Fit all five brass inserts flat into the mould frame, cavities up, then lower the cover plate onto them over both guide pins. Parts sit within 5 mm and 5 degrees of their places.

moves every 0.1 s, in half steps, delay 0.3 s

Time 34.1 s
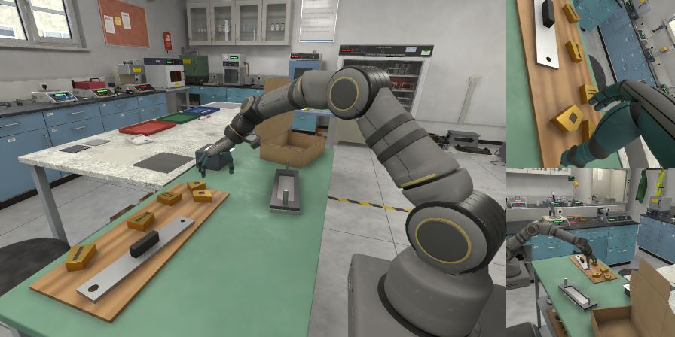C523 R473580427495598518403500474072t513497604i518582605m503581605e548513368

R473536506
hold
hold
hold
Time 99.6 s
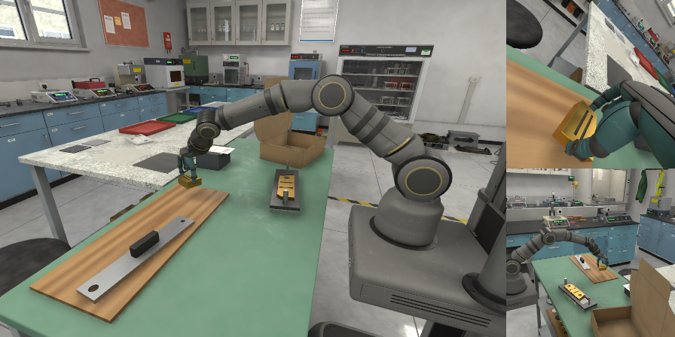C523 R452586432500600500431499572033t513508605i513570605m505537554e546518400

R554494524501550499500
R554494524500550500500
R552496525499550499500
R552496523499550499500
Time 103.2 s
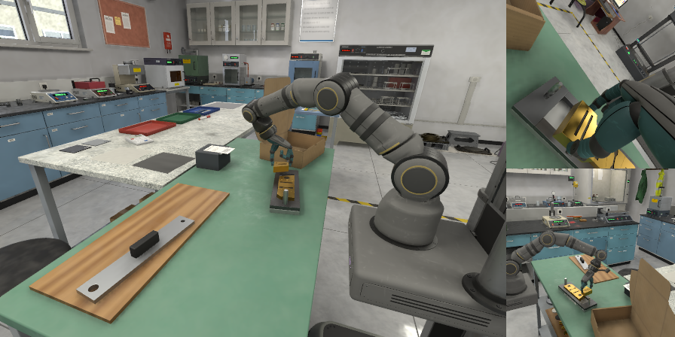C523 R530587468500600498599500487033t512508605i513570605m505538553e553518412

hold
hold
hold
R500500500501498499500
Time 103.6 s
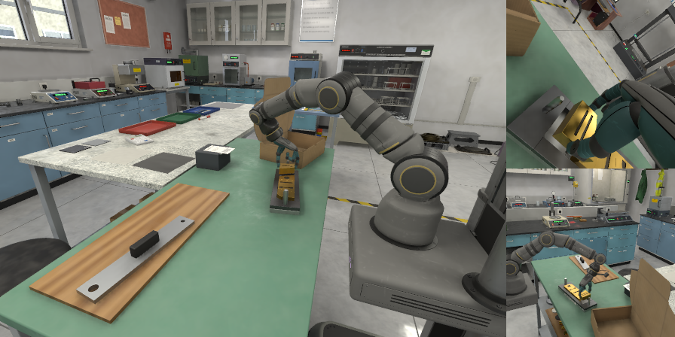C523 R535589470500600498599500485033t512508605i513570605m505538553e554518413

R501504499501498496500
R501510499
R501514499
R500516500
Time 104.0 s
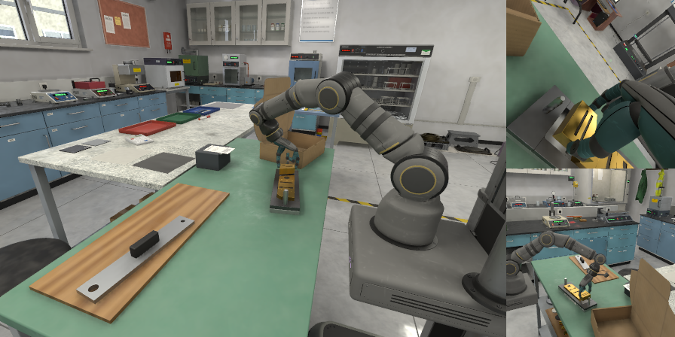C523 R535590470500600498599499485033t512508605i513570605m505538553e554518413

R500516500
R500514500
R500512500
R500512500
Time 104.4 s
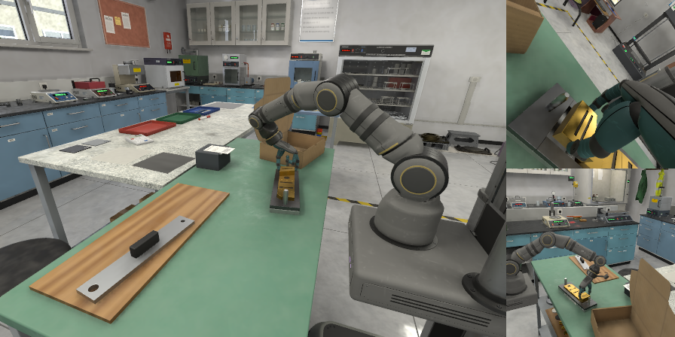C523 R535593470502600499599498486033t512508605i513570605m505538553e553519413

R500512500
R500510500
R500506500
hold
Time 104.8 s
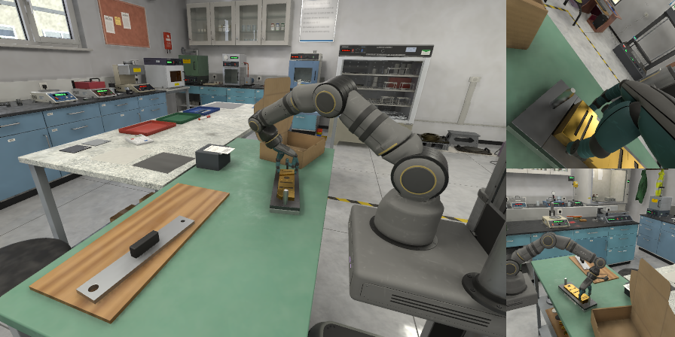C523 R535596470502600499599498486033t512508605i513570605m505538553e552520414

hold
R500500500t501516498i502484498
Rt500506500i500494500
R500498500t500499500i500501500
R500492500t500499500
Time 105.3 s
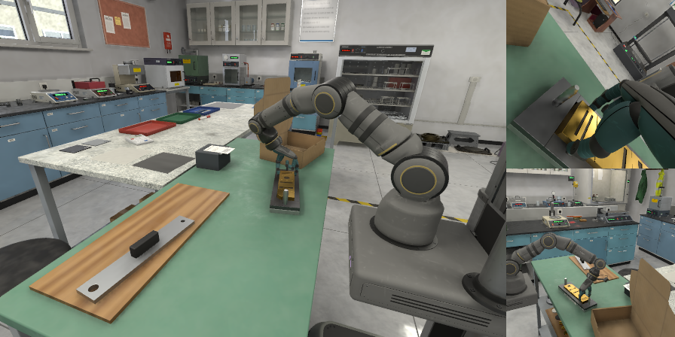C523 R535597470502600499599498486033t512508605i513570605m505538553e552521414

R496478496t500498500i500501500
R487464491t500498500i500502500
R463456472500496500500t500494500i500505500m500500501
R436456454500488500500t501491500i500509500m500499505
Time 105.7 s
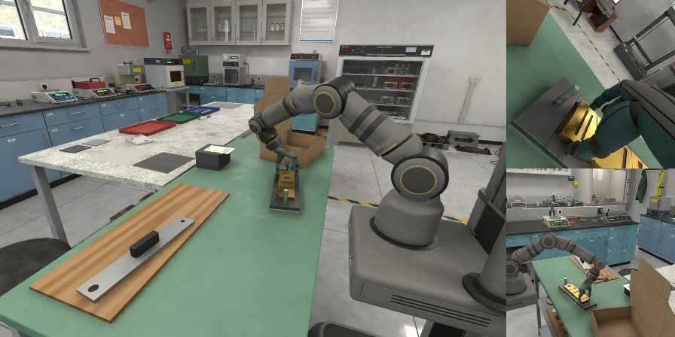C523 R535597470502600499599498486036t512506605i513572605m505538553e552521414

R413468436500470500500m500500505
R401482428500452500500m500500505
R404492425500438500500m500500505
R409498427500430500500m500499504
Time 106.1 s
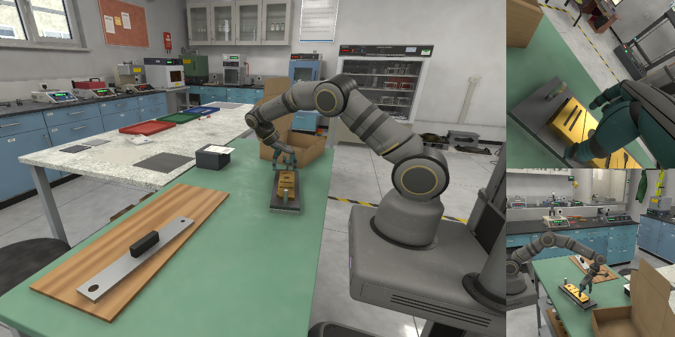C523 R530591466502600499599498488044t512501605i513578606m505538554e552519412

R415498427500428500500m500499503
R418500427500426500500e496482453
R421500424500426500500
R425500422500426500500
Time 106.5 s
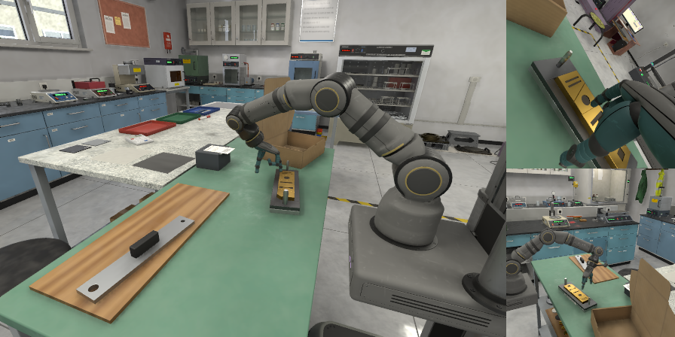C523 R515589455502600500598498518050t513496605i513582605m505537561e548517403

R427500419500426500500
R430498419500426500500
R430498416499424501500
R430498416499424501500
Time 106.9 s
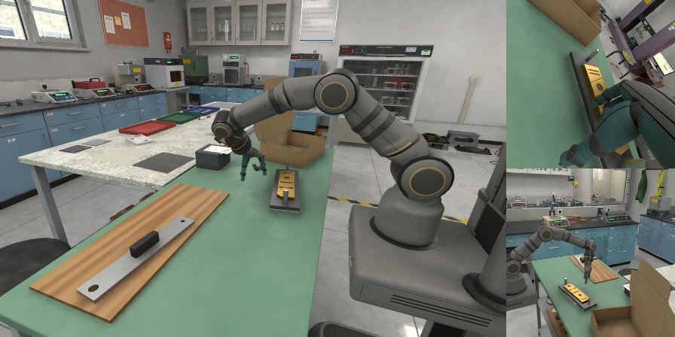C523 R502589443502600500583498556050t513496605i513582605m505536562e547515396

R431500415499426501500
R433500416500426500500
R433500416500426500500
R433500416500426500500
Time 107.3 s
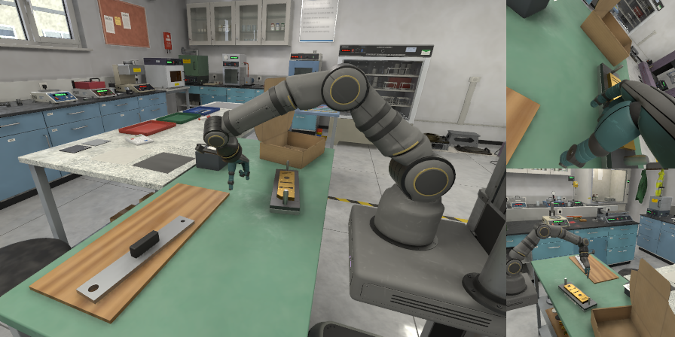C523 R490589429502600501553498585050t513496605i513582605m505536562e548512388

R433500416499426501500
R433500416499426501500
R433500416499426501500
R433498416499426501500
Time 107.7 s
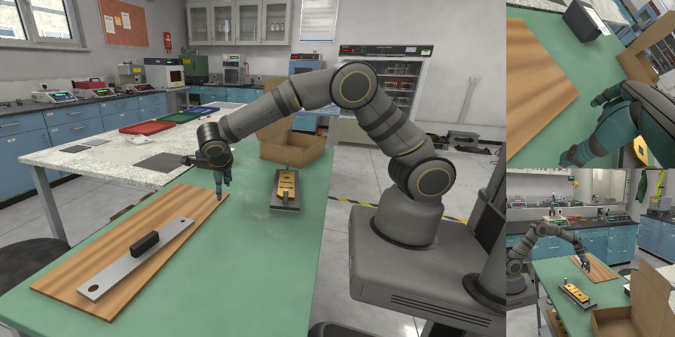C523 R479589416502600502514498599050t513496605i513582605m505536562e549510383

R432498417499426501500
R432498417499426501500
R432500417499426501500
R430500416499426501500
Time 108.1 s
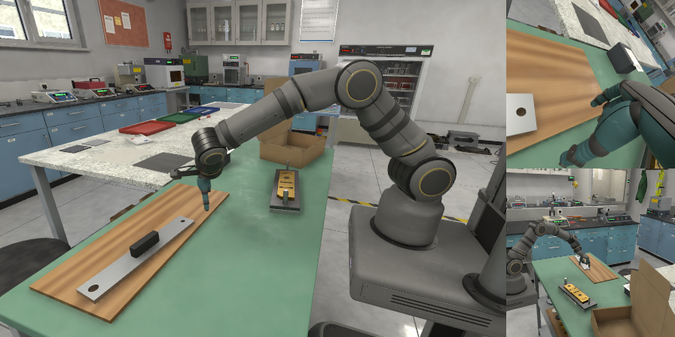C523 R468589402501600502473499596050t513496605i513582605m505536562e549510380

R431500415499426501500
R428500412499428501500
R430502413499442501500e465544503
R432508417499458501500e459556495
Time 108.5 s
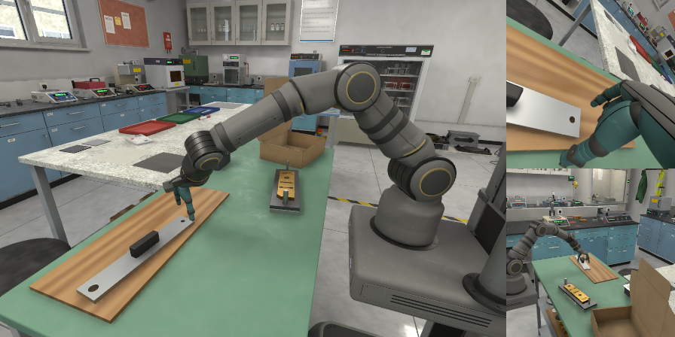C523 R457589388500600501436499577050t513496605i513582605m505536562e548512379

R444516434499476501500
R457524449
R476520470
hold
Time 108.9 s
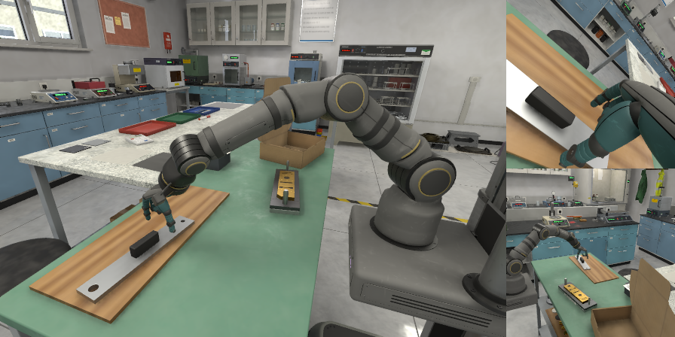C523 R446589374499600501414499551050t513496605i513582605m505536562e543518379

hold
hold
hold
hold
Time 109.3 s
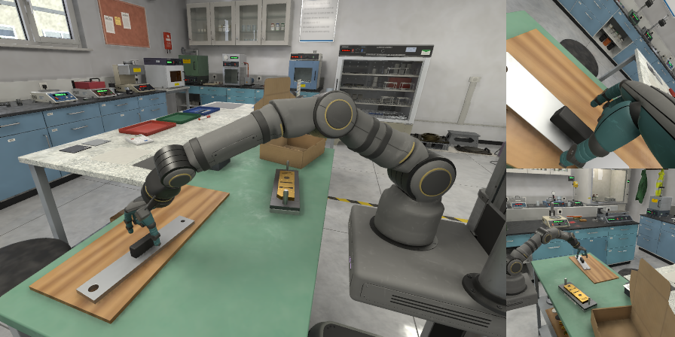C523 R440593367499600501411499546050t513496605i513582605m505536562e538525377

R500498503
R499498504
hold
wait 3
Ri501501500m500500504
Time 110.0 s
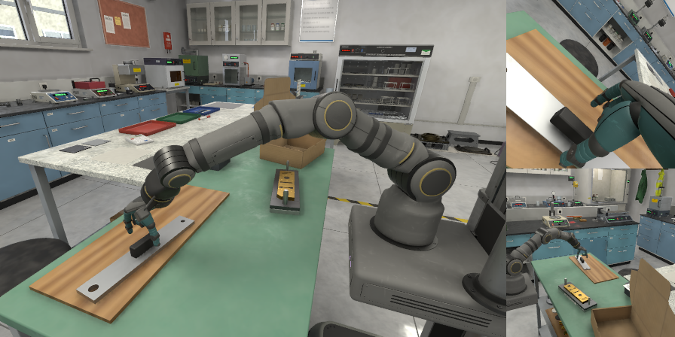C523 R440593367499600500411499546050t513496605i513582605m505536562e538525377

Rt500497500i502504500m499502518
Rt500495499i504506499m498519535
Rt500494499i504505499m498547537
Ri503503499m499545524
Rm500532508
Rm500516500
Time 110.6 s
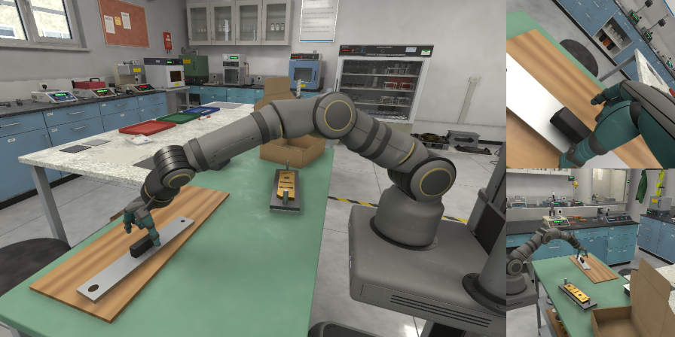C523 R440593367499600500411499546056t513494604i515586605m504539582e538525377

hold
Rm500504499
hold
hold
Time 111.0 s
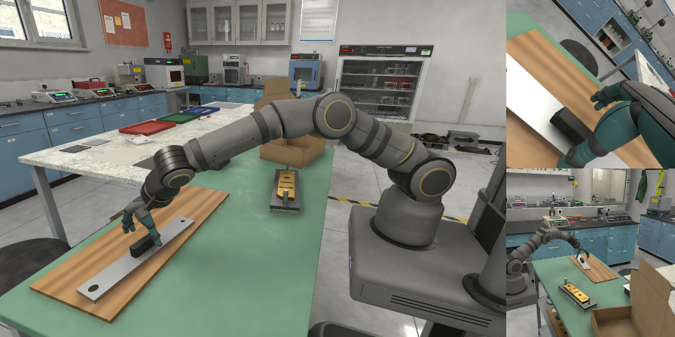C523 R440593367499600500411499546081t513490603i518589604m503586606e538525377

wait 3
R504520501500496500500t500509501i500491501m500495500
R506540500m500490500
R506552503500496500500t500508501i500493501m500495500
R504546501m500495500
R501530501t500504500i500497500m500499500
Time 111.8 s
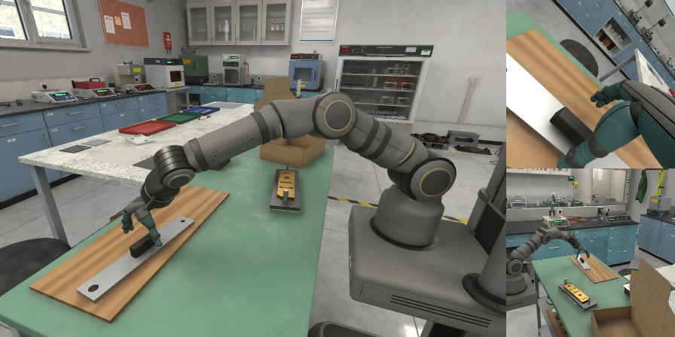C523 R440593367499600500411499546081t513492604i518586605m503588605e538525377

Rt500510501i500493501m500497500
Rt500502500i500499500m500499500
Rt500497500i500502500m500498500
R501500501m500499500
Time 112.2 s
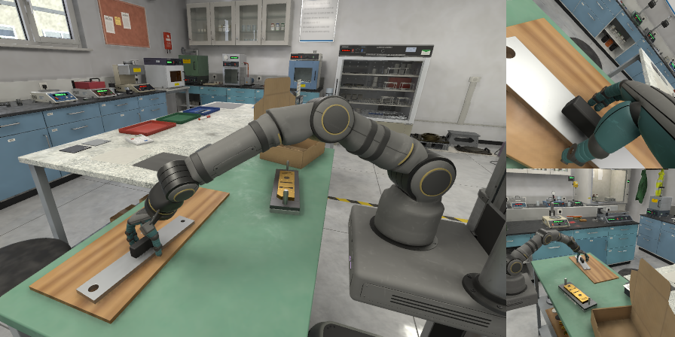C523 R441601367499600500410499544067t513500605i517579605m503581605e537527377

hold
Rt500503500i500497500m500495500
Rt500503500
Ri500497500m500495500
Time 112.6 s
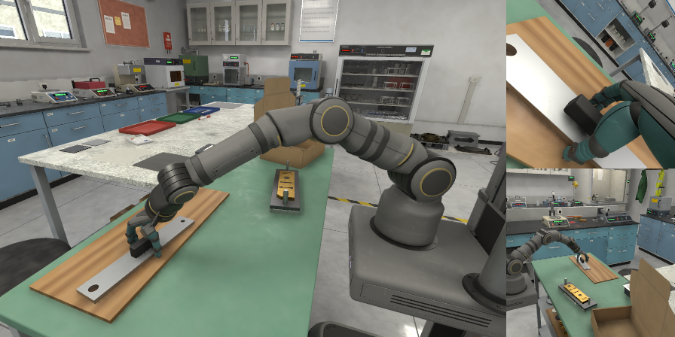C523 R440601367499600500410499544065t513501605i518578606m503579605e537527376

Rt500503500i500497500m500495500
Ri500497500m500495500
Rt500503500i500497500m500495500
Rt500503500i500496500m500501500
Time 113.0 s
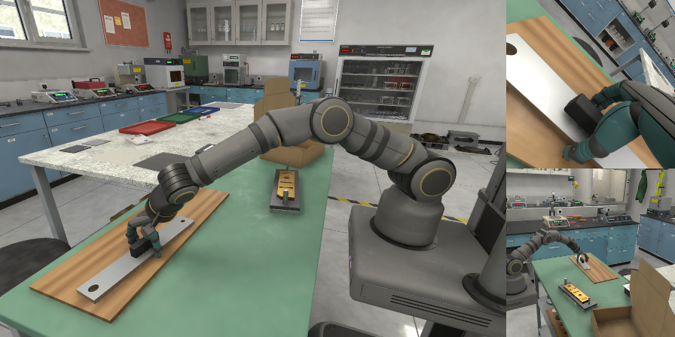C523 R441601367499600500410499544059t513503605i517575606m503575605e537527376

Rt500503500m500501500
Rt500503500i500496500
Ri500499500m500498500
Rt500511499i500493499m500495499
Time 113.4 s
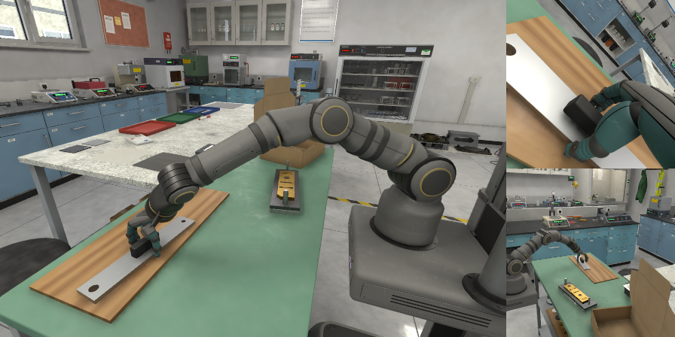C523 R441601367499600500410499544053t513506605i517571606m503572605e537527376

Rt501519498i500488499m500492499
R501494501t501521497i500487498
R501488501t501523497i500485498m500491499
R500474503i500484498m500490499
R499456501t501522496
R499440501t501523496i499485498
R501434501
R501444501
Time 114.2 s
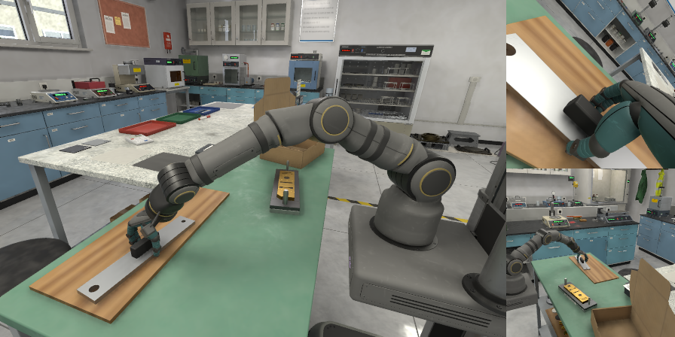C523 R441601367499600500410499544049t513508605i518569605m503570606e537527376

R501460501
hold
hold
hold
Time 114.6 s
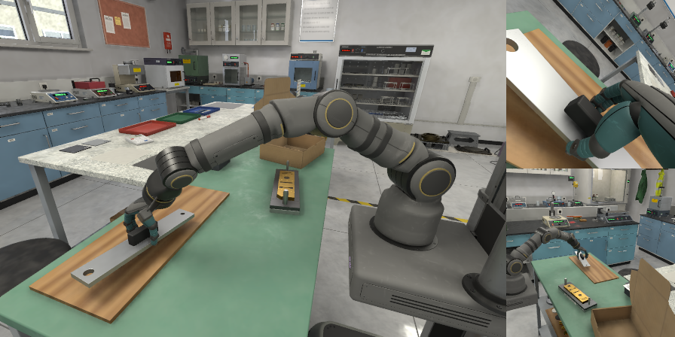C523 R440592367499600500410499544048t513508605i517569605m503569606e539524377

hold
R522488520
R545482540500498500500
R572478567503496500500
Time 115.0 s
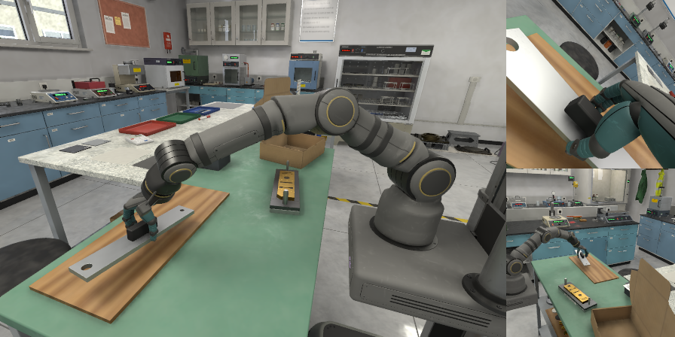C523 R440590367499600500410499544048t513508605i517569605m503569606e539523377

R590480583503492500500
R601484591503492500500
R606484595501490499500
R607486596503490497500
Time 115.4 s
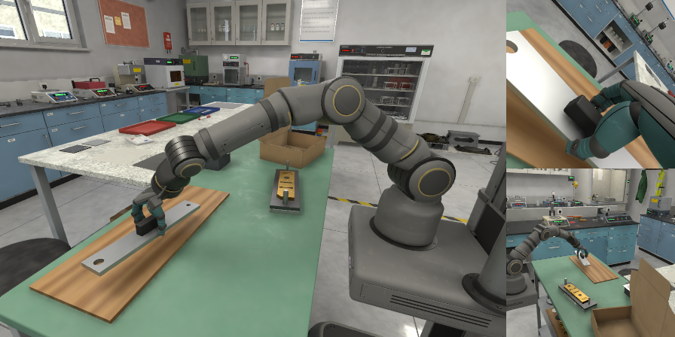C523 R445589372499600501410498543048t513508605i517569605m503569606e544517380

R607484596503488497500
R607486596503488497500
R607484596503488497500
R607486596503490497500
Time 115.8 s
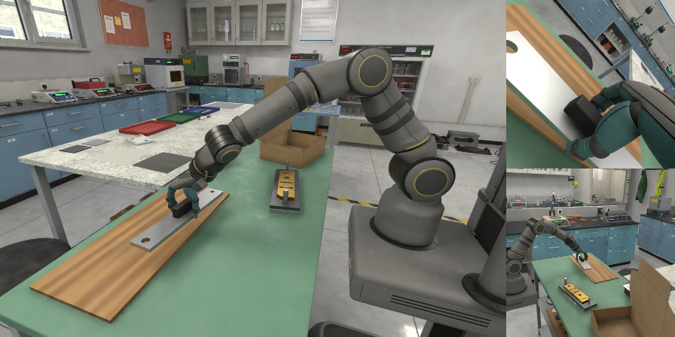C523 R462587386498600502408498539048t513508605i517569605m503569606e557504385

R606486595504490498500
R603486595504490498500
R602486593504490498500
R599486591504490498500
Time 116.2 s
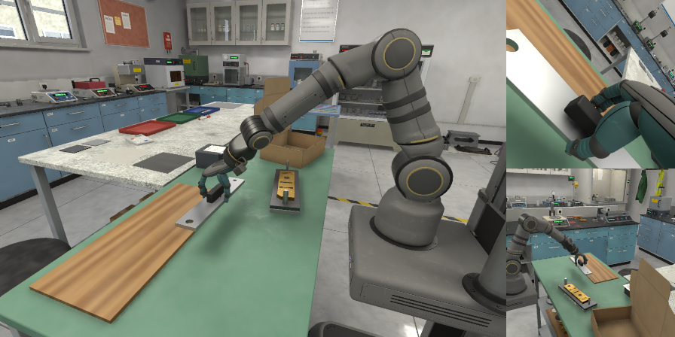C523 R479585402499600503405498532048t513508605i517569605m503569606e571496389

R596486588504490498500
R597486589503490497500
R600486592501488499500
R602486593503488500500
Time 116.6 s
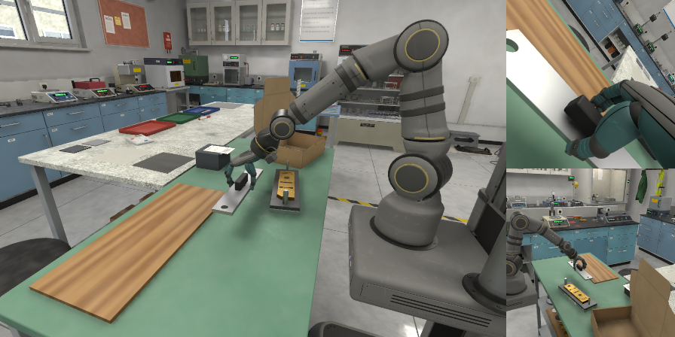C523 R496583417500600505404498527048t513508605i517569605m503569606e583493390

R600484595503488503500
R597486589504490501500
R591490584503492500500
R578500569
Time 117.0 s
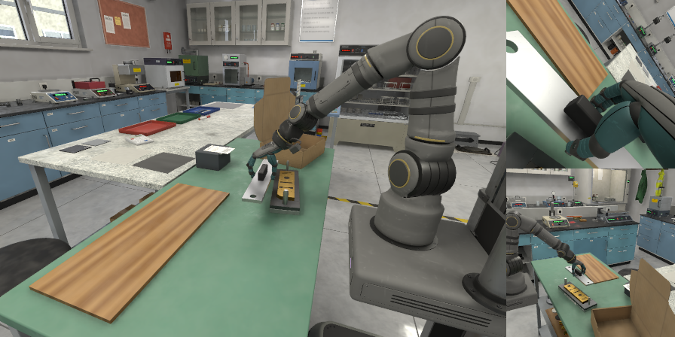C523 R512582431501600506402499521048t513508605i517569605m503569606e589491386

R560512553
R539516535
R521512519
hold
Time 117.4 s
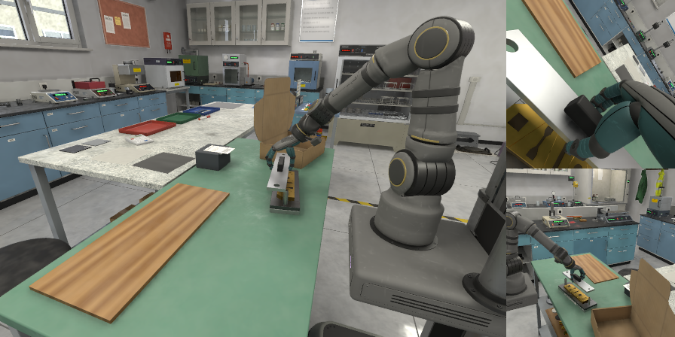C523 R526581445499600508401498516048t513508605i517569605m503569606e591491386

hold
hold
hold
hold
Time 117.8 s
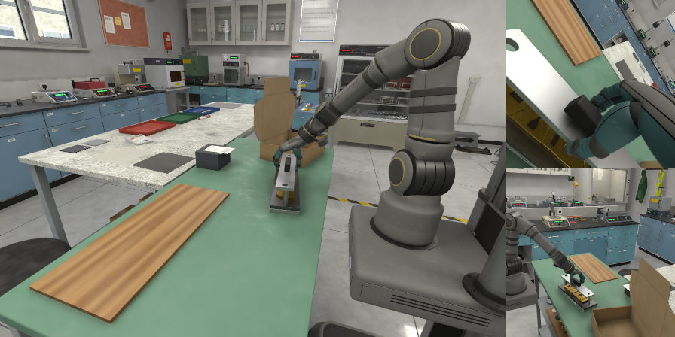C523 R531583449499600508401498516048t513508605i517569605m503569606e591492390

hold
R499498499
hold
hold
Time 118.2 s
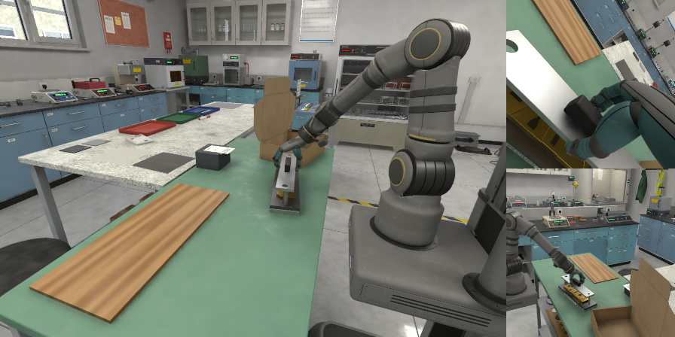C523 R531583449500600508401498516048t513508605i517569605m503569606e591492390

Rt499523496m501491497
hold
hold
R500496503496496502500
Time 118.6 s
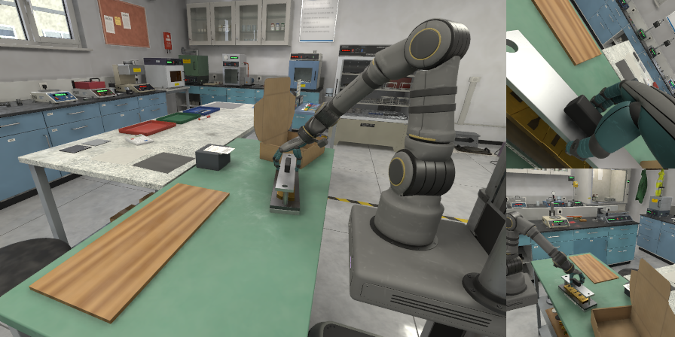C523 R531583449500600508401498516048t513508605i517569605m503569606e591492390

R499498504492494500500
R500498506
R500498503494496500500t502523496
hold
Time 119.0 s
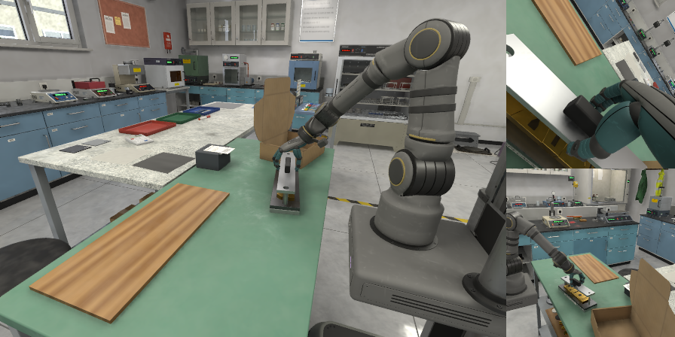C523 R531583449500600508401498516048t512508605i517569605m504569605e591492390

hold
hold
R500496497500502497500
R500494497498504496500
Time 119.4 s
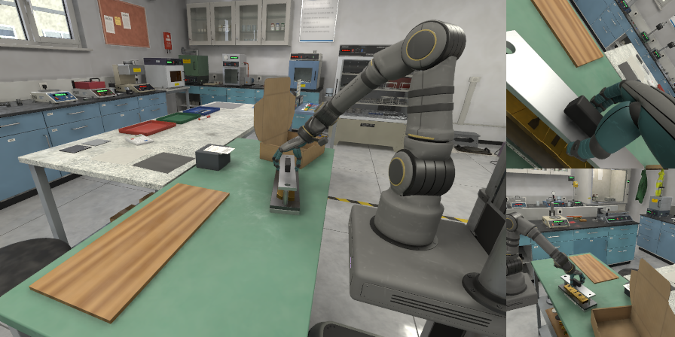C523 R531584450499600504401499513048t512508604i517569605m504569605e592492393

hold
hold
R499496499500502500500
hold
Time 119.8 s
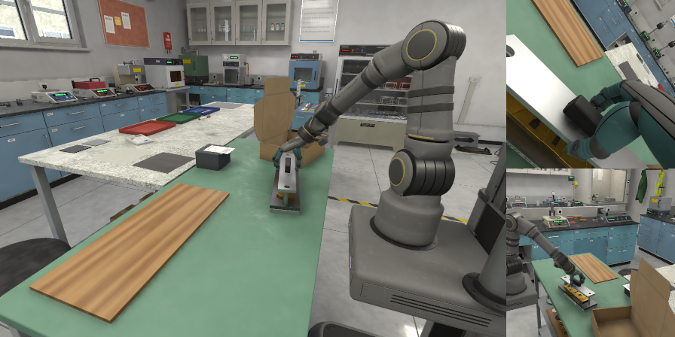C523 R531584449500600504401499514048t512508604i517569605m504569605e592492392

hold
hold
R500502503496500502500t503523496m500491498
R500506506492500503500
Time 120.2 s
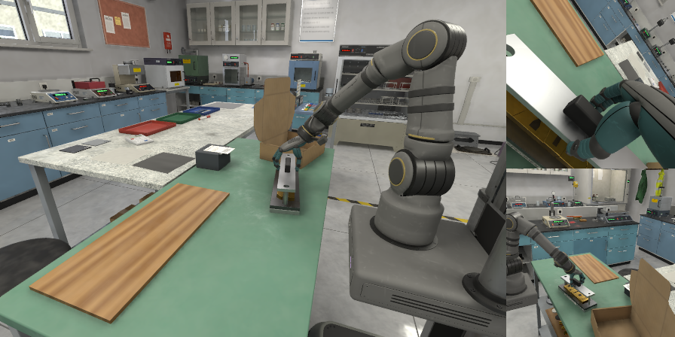C523 R531583449501600503401500515048t512508604i517569605m504569605e591492392

R500508506
R500508503
R501508501
R500508500
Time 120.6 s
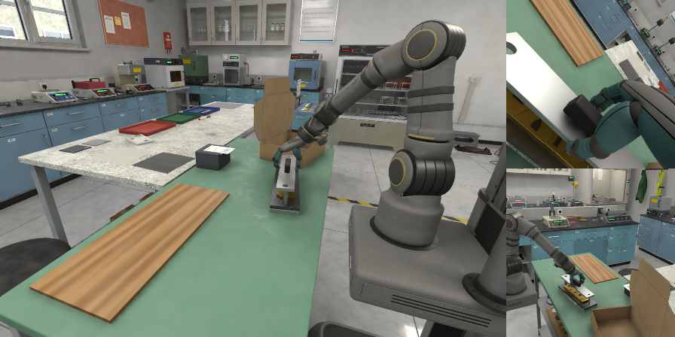C523 R531584449500600502401500515048t514508604i517569605m504569605e592492393

R500508500
R500510500t500523496
hold
hold
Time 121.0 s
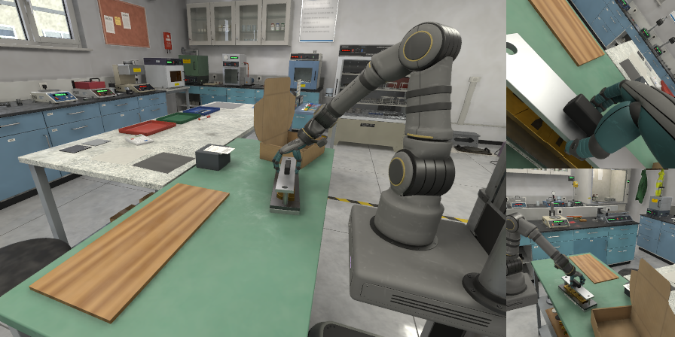C523 R531586449499600500401499515048t514508604i517569605m504569605e592493395

hold
R500500500
R500492500
R500486500
R500482500
